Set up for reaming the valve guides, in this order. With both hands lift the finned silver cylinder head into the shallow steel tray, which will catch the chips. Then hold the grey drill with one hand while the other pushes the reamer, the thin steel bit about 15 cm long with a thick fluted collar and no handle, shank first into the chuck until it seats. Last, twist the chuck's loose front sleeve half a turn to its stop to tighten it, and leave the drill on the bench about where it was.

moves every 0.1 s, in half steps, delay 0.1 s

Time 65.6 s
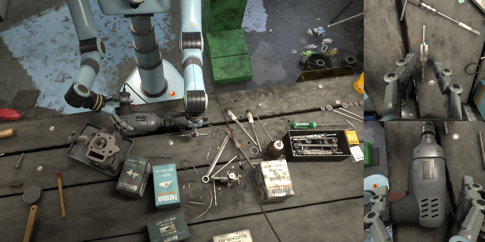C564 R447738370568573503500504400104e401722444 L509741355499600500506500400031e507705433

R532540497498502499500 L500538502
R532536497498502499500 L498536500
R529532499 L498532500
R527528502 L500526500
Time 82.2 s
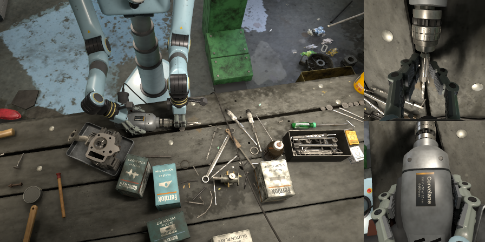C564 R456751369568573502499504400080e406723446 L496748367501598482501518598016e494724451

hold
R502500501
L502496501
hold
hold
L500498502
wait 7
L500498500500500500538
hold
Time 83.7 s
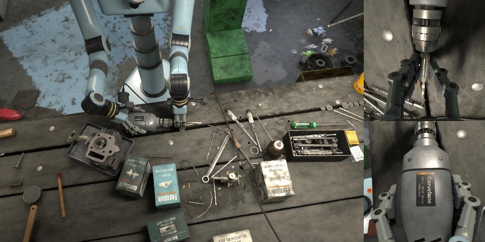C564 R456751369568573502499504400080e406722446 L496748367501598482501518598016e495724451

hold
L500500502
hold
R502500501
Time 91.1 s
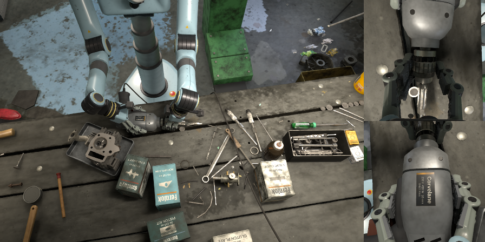C564 R457750369569572502499504400080e406723446 L483748368466594507501493600036e502715441

hold
hold
L502498500484500500500
L501498498467500499500
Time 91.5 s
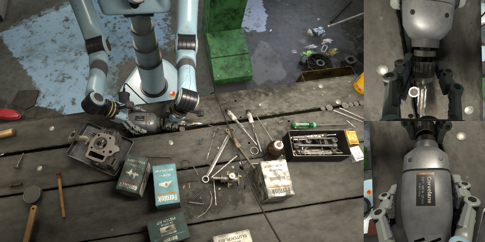C564 R457750369569572501499503400080e406723447 L483748368465594506501494600036e502715441

L501498498457500500500
L501498496451502501500
L501498496449502500500
L501496496449500500500
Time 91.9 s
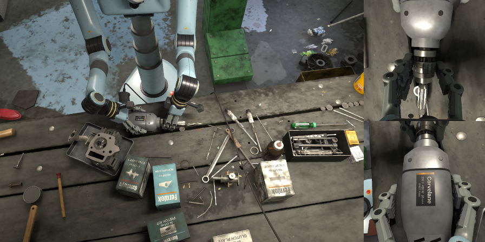C564 R457750369569573501498503400080e407723447 L483748367465591476501526597036e501726453

R497502503501500498500 L501494498448500498500
R499500502 L501490498448500496500
R499498502503500493500 L501486498447502494500
R499498502502500491500 L501484498449502493500
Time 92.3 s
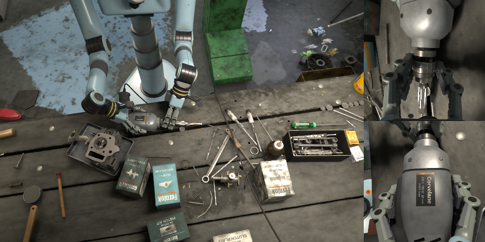C564 R457750369570571501498503400080e406723447 L483747367467574441502563577036e497737474

R499498502503498493500 L501484498454502494500
R499498502503498493500 L502486500456502496500
L501488498460502497500
R499498504501500498500 L500490500467502498500
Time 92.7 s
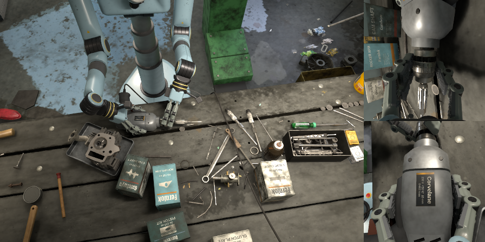C564 R457750369573569501499503400080e405723447 L483745366468553422506584555036e495741487

L502490500479502499500
R499500504
R499500502504500499500
hold
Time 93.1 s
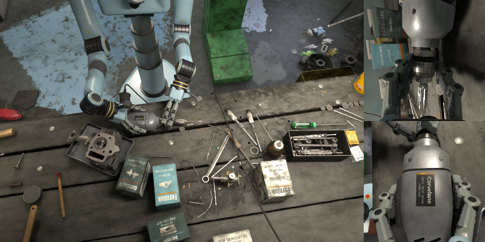C564 R457749369573568500498502400080e405724447 L483745366468547418507588548036e495741490

L500498502500500500500
hold
hold
hold
L500498500498500500511
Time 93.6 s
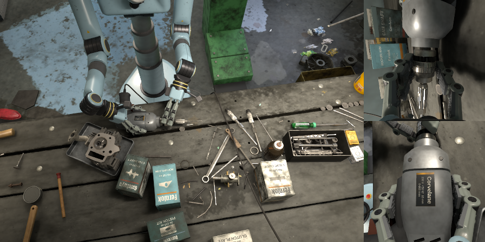C564 R457750369573568501499503400080e405724447 L483745366468548418507587548036e495741490

hold
hold
L499502502
L499500502502500500500
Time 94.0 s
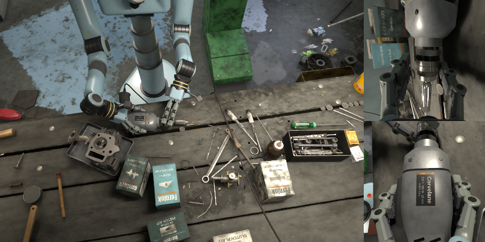C564 R457750369572569502499504400080e405723447 L484745366468547418507588547047e495741490

R499500502 L500500500511500502500
R499500502500500500500 L500502500525498502500
R499502502500500502500 L500504500540498503500
R496502501500500502500 L498506500546498506500
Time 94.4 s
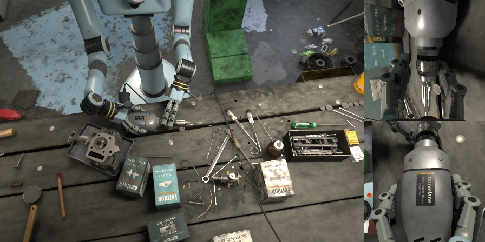C564 R457750369571570501498504400080e406723447 L484746366468560427505578562048e496740483

R496502501501500504500 L500508502548498505500
R496504501499500504500 L500510502550498505500
R496504501499500506500 L499508502550500505500
R496506501 L499506502550500505500
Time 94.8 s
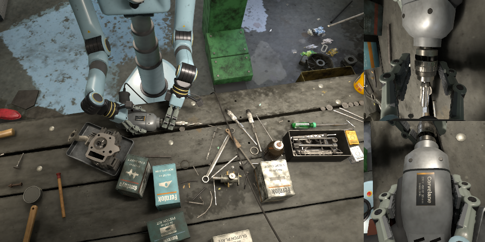C564 R457750369570571501498503400080e406723447 L484748367466579449502554584047e498736471

R498506500501500506500 L500504502550500503500
L500500502549500499500
R498504500 L499498504545500498500
L499496504541500499500
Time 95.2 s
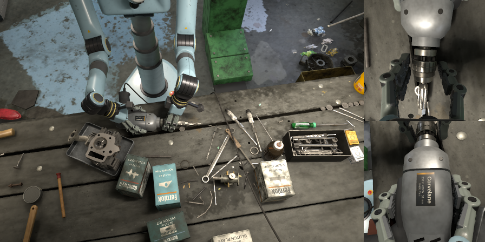C564 R457750369569572502498504400080e406723446 L483749367466593485501516599047e501724450

L500498502537500500500
L500498500531500501460
L500498500518500500460
L500498502506500499460
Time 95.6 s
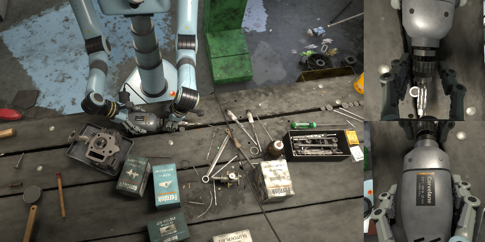C564 R457750369569572502498504400080e406723446 L484748367465594506501494600043e502717442

L500500502500500500462
hold
hold
hold
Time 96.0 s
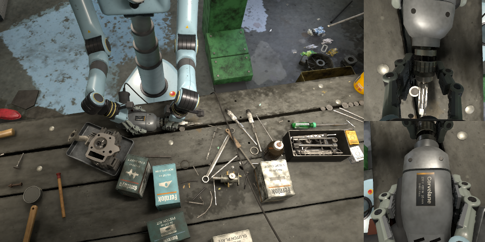C564 R457750369569572502499504400080e406723446 L484748367466594506501493600035e502715441

hold
L500500500484500500500
L500500498465500500500
L499500496453500501500
L499498494449500502500
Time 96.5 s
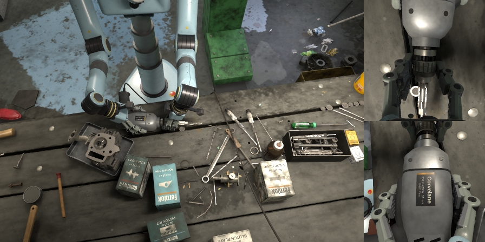C564 R457750369569573501499503400080e407723447 L484749367466594491500509600036e501723449

L499496496445502501500
R499502502502498500500 L500492498444502499500
R499502502501498498500 L500488498444502497500
R500500502501500494500 L500486498445504494500
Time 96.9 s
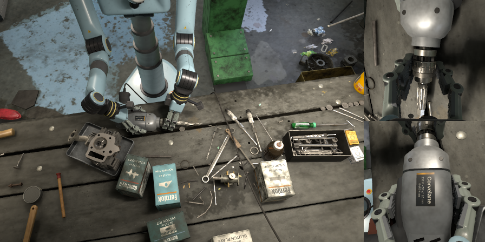C564 R456750369568573501499503400080e407723447 L483749367466585460500543591035e499732462

R500500502503500493500 L500484498445504494500
R500500502504500493500 L500484500445504494500
R500500502503500493500 L502486500450504495500
R502500501 L502488500454504496500
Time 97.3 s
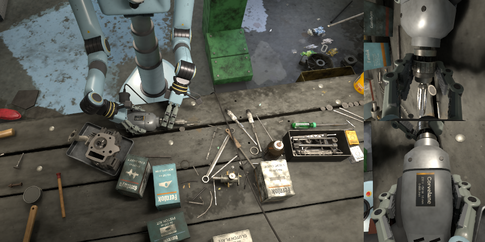C564 R456750369572570501499503400080e405723447 L483746366468565431504574567035e496739480

R502500501503502495500 L502490500458504497500
L500490502465502498500
L500494502479502499500
hold
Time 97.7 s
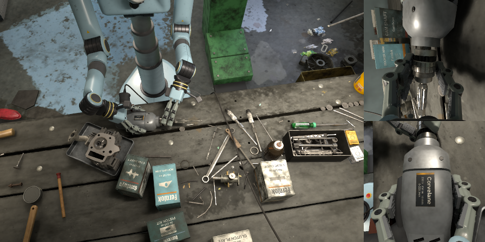C564 R456749369573568501499503400080e405724447 L483744366468542415507590542035e495742491

hold
L500496502488502501500
L500496502477502499500
R500502502503500497500 L500496502473502500500
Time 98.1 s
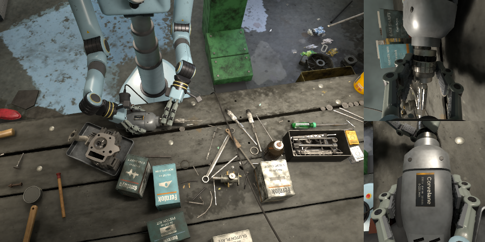C564 R456749369574568501499503400080e405724447 L483744366468538413508593537035e496742493

L500496502477502499500
L500498502487502499500
hold
R502502501 L500498500498502500500
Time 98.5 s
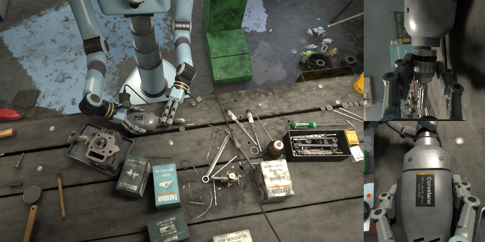C564 R456749369574567502500503400080e404723446 L483744366467525409509597523035e496742497

hold
hold
R500500502501502498500 L500496502485502499500
L499496502473504500500
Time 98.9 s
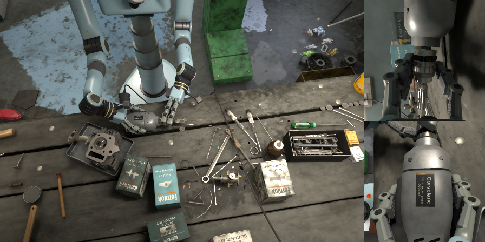C564 R456749369574568502500503400080e404723447 L483744366467525409509597523035e497743497

R502500501 L500496502471504499500
R502500501503502495500 L500494502473502498500
hold
hold
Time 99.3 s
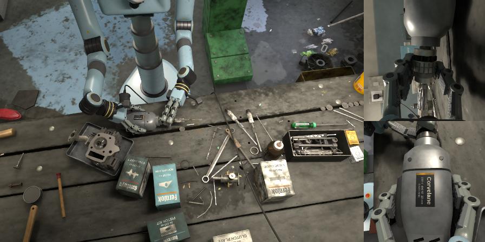C564 R456749369574567501500502400080e404724447 L483743365465506406510599503036e498743499

hold
L500500500500500500500
hold
L500498502
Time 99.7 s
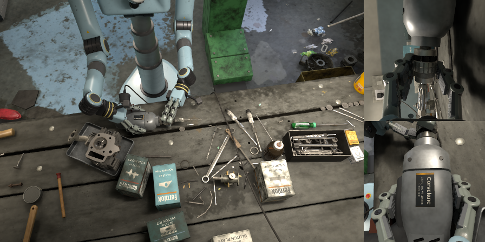C564 R456749369574567501500502400080e404724447 L483743365466507406510599503036e498743499

hold
L500498502498500500511
hold
hold
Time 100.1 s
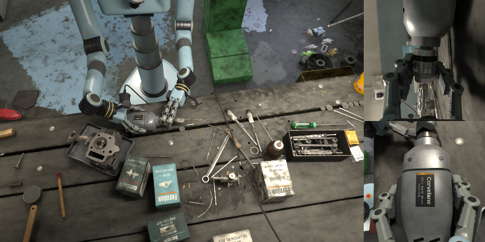C564 R457749369574567502499503400080e404724447 L483743365466506406509599503042e498743499

hold
hold
L497500503510502500500
R500500502501500498500 L497502505527500500500
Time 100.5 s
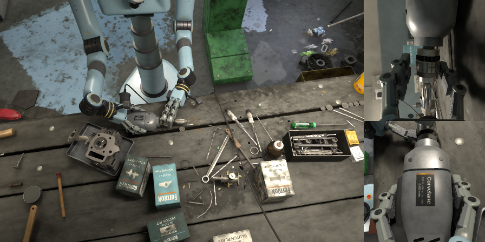C564 R457749369574567502499503400080e404724447 L483743366465509407510599506047e498743499

R499502502502500500500 L499504502539498501500
R499502502500502502500 L500504502546496504500
L502504501550494503500
R498502500500502502500 L500504502552494502500
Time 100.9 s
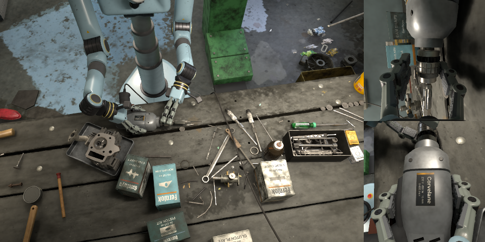C564 R457749369573568502500504400080e404723446 L483744366467534412508594533047e497742495

R498502500 L500506502552496504500
R498504500499500504500 L500508502552498504500
R498506500499500506500 L501508504550498505500
R498506500499500506500 L501508504551498507500
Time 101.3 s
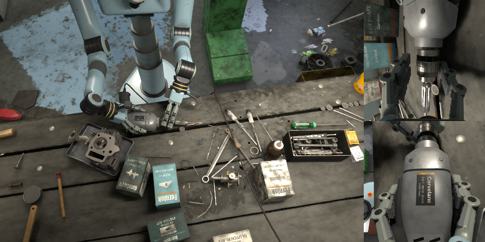C564 R457750369571570502499504400080e405723446 L484746366468568434504571570047e496739478

R498506500499500506500 L499508504546498506500
R498506500499500504500 L499506502542500505500
L499506502538502504500
R496506501499500506500 L500504500533500502460
